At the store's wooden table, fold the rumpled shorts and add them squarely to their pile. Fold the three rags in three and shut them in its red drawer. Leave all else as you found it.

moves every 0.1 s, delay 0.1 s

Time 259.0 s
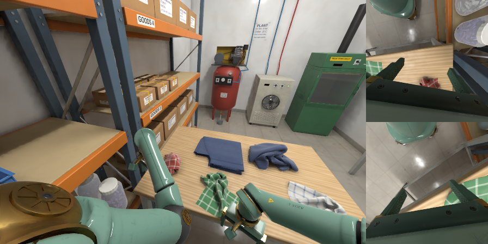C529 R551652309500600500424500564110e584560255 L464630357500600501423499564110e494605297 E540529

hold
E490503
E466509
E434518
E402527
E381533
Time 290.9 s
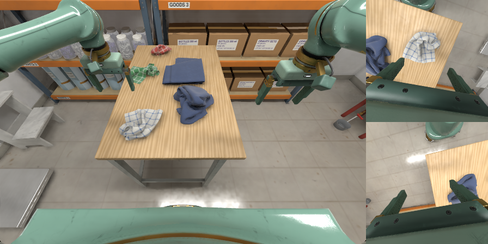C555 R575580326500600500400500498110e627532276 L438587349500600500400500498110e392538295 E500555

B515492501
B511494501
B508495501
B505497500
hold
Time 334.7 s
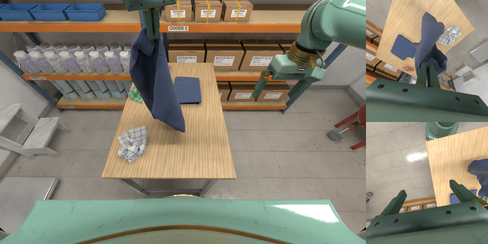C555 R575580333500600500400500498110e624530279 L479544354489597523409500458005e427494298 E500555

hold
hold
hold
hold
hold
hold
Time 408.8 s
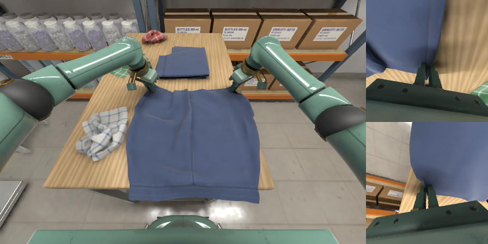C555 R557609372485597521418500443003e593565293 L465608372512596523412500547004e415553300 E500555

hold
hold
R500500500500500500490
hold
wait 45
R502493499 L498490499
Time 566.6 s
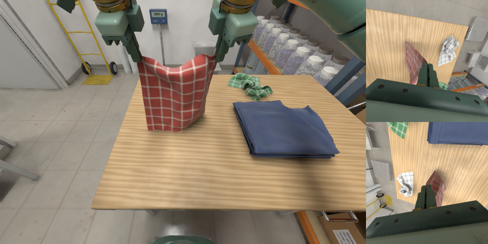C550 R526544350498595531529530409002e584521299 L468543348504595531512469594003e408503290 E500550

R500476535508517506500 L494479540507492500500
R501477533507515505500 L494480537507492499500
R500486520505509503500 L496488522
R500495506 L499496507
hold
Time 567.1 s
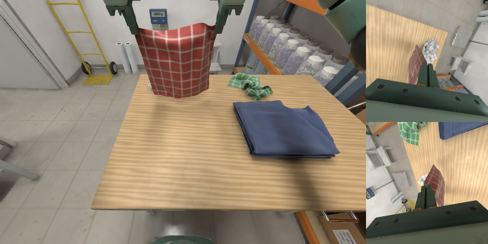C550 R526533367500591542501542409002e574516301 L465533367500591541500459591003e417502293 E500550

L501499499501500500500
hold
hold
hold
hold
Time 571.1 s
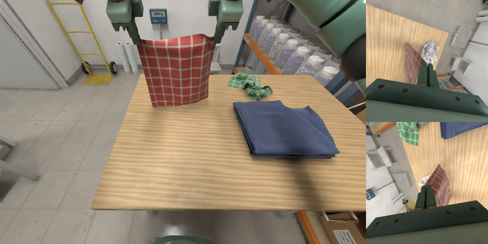C550 R527544368500591542501542409002e579524301 L464544368500591542500458591003e413507293 E500550

R501525467 L500525467e477505492
R501526466 L500525467
R501527467e518514495 L500526467
R500526468 L500526467499499501500
R500523469498501500500 L500524469
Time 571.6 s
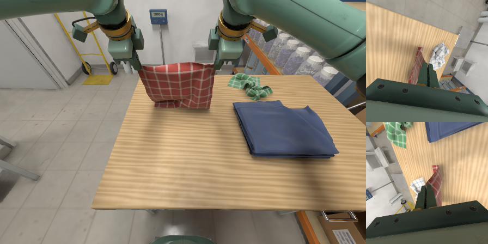C550 R528557353499590543501543410002e589530299 L464557353501590543500457590003e403510290 E500550

R500521470 L500521470498500500500
R500521471498500500500 L500520471497500500500
R500521471497500500500 L500521472
R501521471 L500521472498500500500
R500520471498500500500 L500520471498500500500
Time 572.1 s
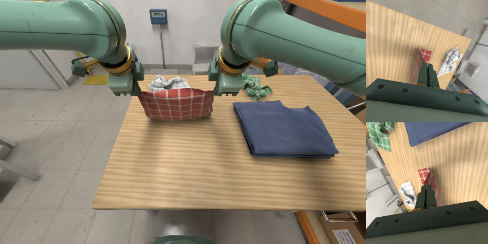C550 R528569337500591541500541409002e596534296 L464570337500591541499459591003e397512288 E500550

R500520471498500500500 L500520471498500500500
R501520471497500500500 L500520471498500500500
R500519472 L500519471498500500500
R500517472498500500500e502508499 L500517472498500500500
R500516471498500500500e502507499 L500516472498500500500
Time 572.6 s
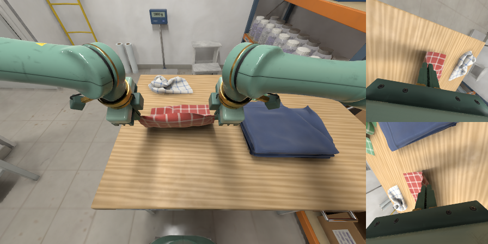C550 R528582320499593538500538407002e600539294 L464582320500593537500463593003e394516287 E500550

R500517471498500499500e500505500 L501516472498500500500
R500516471498500499500e499505501 L501516471498500501500
R500515473498500500500 L500516473
R500509484 L500509484499500500500
L500502495
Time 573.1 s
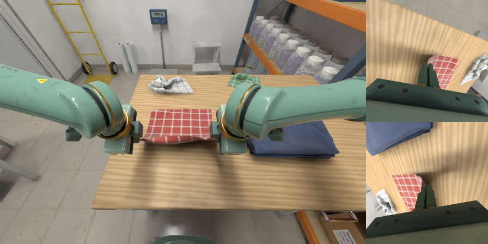C550 R528590306500594535501535406002e600541294 L464590306500594535500465594003e395517288 E500550

R500500499 L500500499
hold
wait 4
L499500500
hold
hold
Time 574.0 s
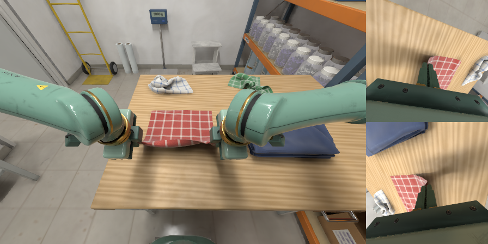C550 R528590305500594534501534406002e600541294 L464591305500594534500466594003e395518288 E500550

hold
hold
R502501490493501500500 L501501489492499500500
R503502479485501500500 L502502479485499500500
R503502476483500500500 L503502476483500500500
R502501477484500500500 L502502477484500500500
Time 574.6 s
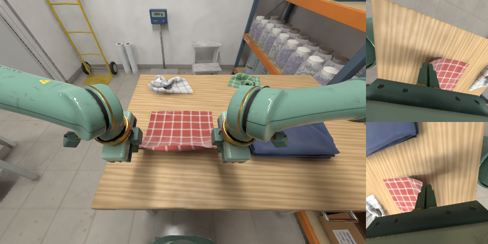C550 R529591298500598518500518402002e601540294 L464592298500598518499482598003e395517288 E500550

R501501485489500500500 L501501486490500500500
hold
L500499499
hold
hold
hold
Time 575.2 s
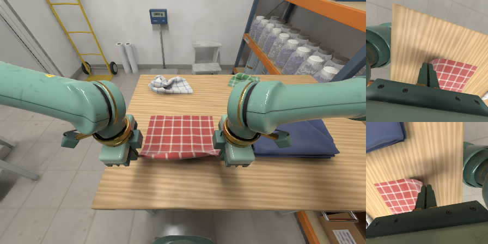C550 R529592294500600509500509400002e601540294 L465592294500600509499491600003e395517288 E500550

R501503510496500500500 L501503510496500499500
R502506520492500500500 L502507520492500499500
R503508524491500500500 L502509524490500500500
R503508523491500500500 L502507523491500500500
R501507522491500500500 L501506521491500500500
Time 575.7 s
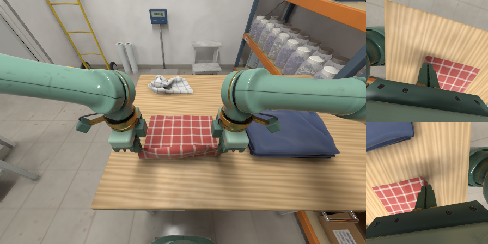C550 R530595304500600495500495400002e601543293 L466595304500600495499505600003e397521291 E500550

R500507521491500500500e491509504 L500507520491500500500
R500507521491500500500e490510504 L500508521490500500500
R501508520491500500500 L501508521490500500500
R501510517491500500500 L501510517491500500500
R500512514491500500500 L500512513492500500500
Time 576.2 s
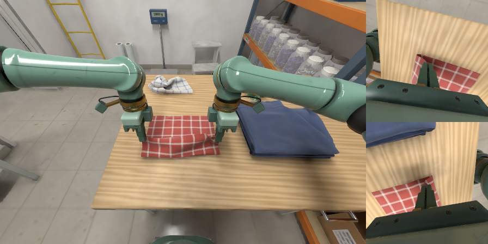C550 R530599314500598478500478402002e597547295 L466599314500598478499522598003e403526295 E500550

R499513512491500500500 L499513511492500500500
R500513511492500500500 L500513511492500499500
R500514511494500500500 L500515511493500499500
R500515509496500500500 L500515509495500500500
R500509505498500500500 L500509505
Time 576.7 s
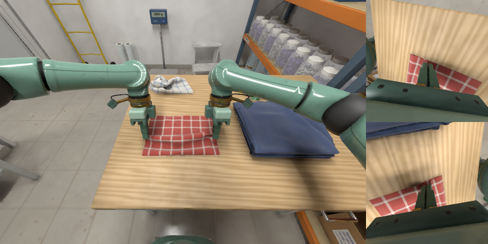C550 R530607321500593463501463407002e589551298 L466607321501593463500537593003e410534299 E500550

hold
R500499499
hold
R500500500500500500515 L500500500500500500515
R500499500500500500509 L500499500500500500509
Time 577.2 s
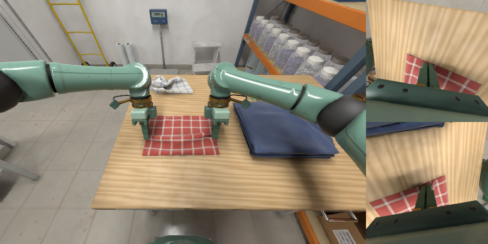C550 R530609322500593463501463407002e588553298 L466609322500593463500537593008e412535300 E500550

R500498501500500500512 L500498500500500500504
R500497501 L500497501
R500496502500500500516 L500496503500500500507
R500489507502500500500 L500489508502500500500
R499481513504500500521 L500481513504500500505
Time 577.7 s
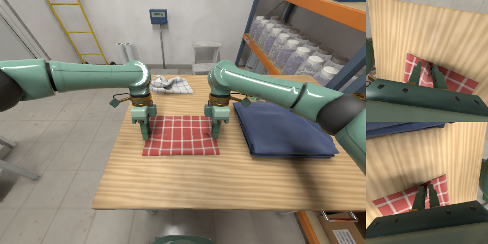C550 R530607323500593463501463407011e587552299 L466607323500593463500537593027e412535300 E500550

R499477516504500500500 L500478515504500500500
R500479518505500500503 L500479517505500500500
R500489522509500500500 L500488523509500500500
R500497527512500500500 L501497527512500500504
R500501529513500500500 L502502529513500501500
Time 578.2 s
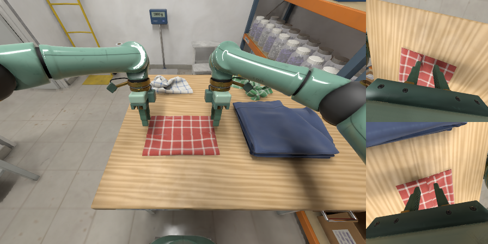C550 R530598336500597477501477403034e584546301 L466599336500597477500523597036e414530300 E500550

R500502530514500500504 L502502530514500501500e506498502
R500502530515500500500 L502502530514500500500
R499501528514500500500 L502501528513500500500
R499501517509500500500 L500501517509500500500
L500500505504500500503
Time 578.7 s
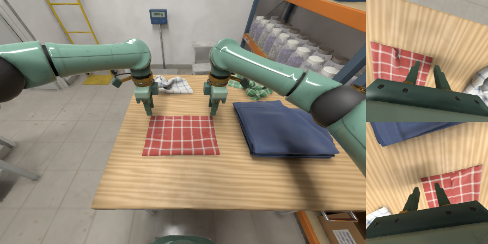C550 R530599350500600498501498400038e582549301 L467599350500600498500502600036e416530301 E500550

hold
hold
L500500500
R500499500
hold
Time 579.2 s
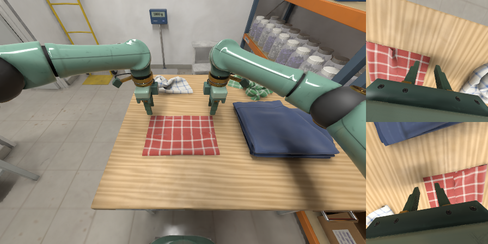C550 R530599351500600500501500400038e583549301 L467599351500600500500500600039e416530301 E500550

hold
hold
R501514500500500500496 L500514499500500500495
R501528500 L501528500
R501530500 L501529501
R501522500 L500522500
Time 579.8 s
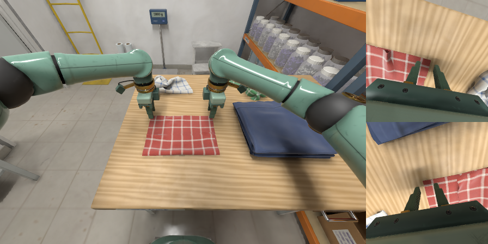C550 R530607351500600500501500400034e582553300 L467607351500600499500501600034e417534301 E500550

R500511499 L500511499
R500503499 L500503499
hold
R500500500500500500492 L500502499500500500493
hold
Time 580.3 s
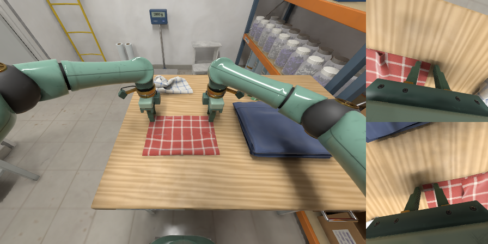C550 R530612351500600500501500400034e581557300 L467611351500600500500500600033e417538302 E500550

hold
hold
R500500500500501500493 L499502500500500500493
hold
hold
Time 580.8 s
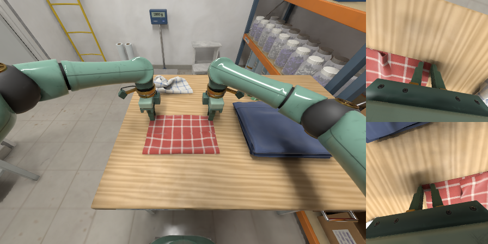C550 R530612351500600500500500400019e581556300 L467611351500600499500501600021e417538302 E500550

R500500500500500500493 L499502500501500500492
hold
R500500500500500500497
L500502499
R500500500500500500497 L500502499500500501495
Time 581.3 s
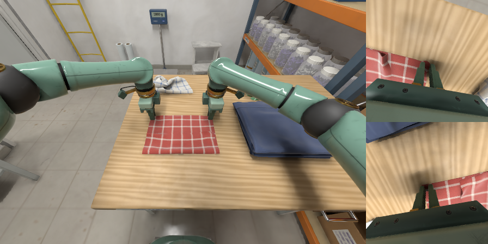C550 R530612351500600500500500400009e581556300 L467611351500600500500500600013e417538302 E500550

hold
R500500499500499500506
R500500499500500500495 L499502499500500500495
hold
hold
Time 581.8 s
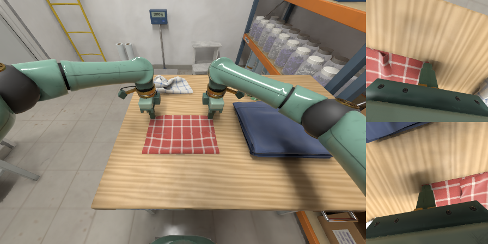C550 R530612351500600500500500400000e582556300 L467611351500600500500500600000e417538302 E500550

hold
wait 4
R500495500500500500514 L500497500500500500507
R500490500500499500518 L500492500500500500518
R500489500 L500490500
R500491500500500500514 L499491499500500500514
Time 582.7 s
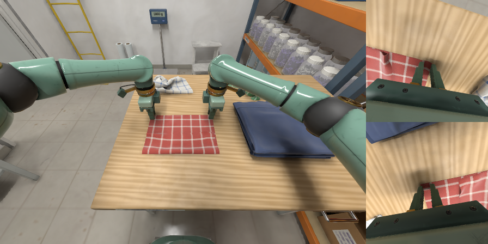C550 R530609351500600500501500400018e582555300 L467609351500600500500500600018e417537302 E500550

R500493500 L500492500
R500494500500500500514 L500493501500500500514
R500493500 L500493501
R500493500 L500494500
hold
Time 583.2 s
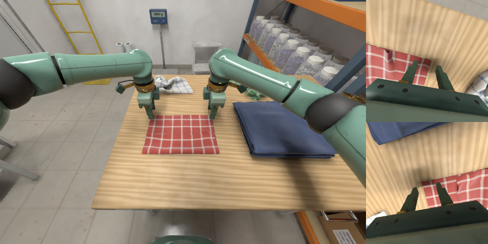C550 R530605351500600500501500400046e582553300 L467605351500600500500500600046e417535302 E500550

L500499499
hold
hold
R500506499 L500506499
R500513499500500500497 L500513499500500500497
R500516499 L500516499
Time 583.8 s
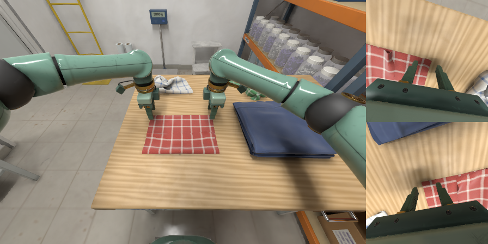C550 R530607351500600500501500400046e582553300 L467607351500600500500500600045e417535302 E500550

R500514500 L500514499
R500508499 L500508499
hold
hold
R500501500500500500494 L500503499500500500494
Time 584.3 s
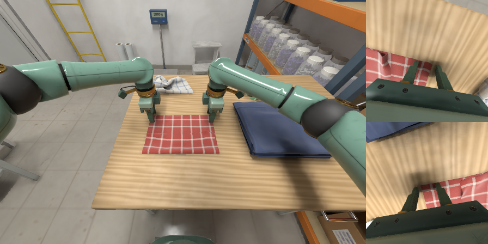C550 R530612351500600500501500400043e581557300 L467611351500600500500500600043e417538302 E500550

hold
hold
hold
hold
hold
hold
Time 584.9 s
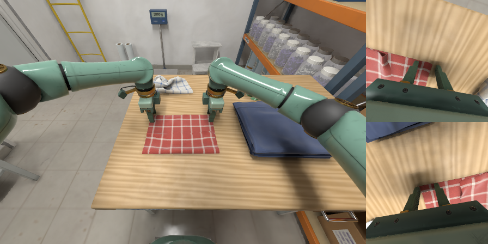C550 R530612351500600499501499400037e581557300 L467611351500600500500500600037e417539302 E500550

hold
R500500500501500500492 L500502500500500500492
hold
hold
hold
R500501500500500500493 L499502500501500500493
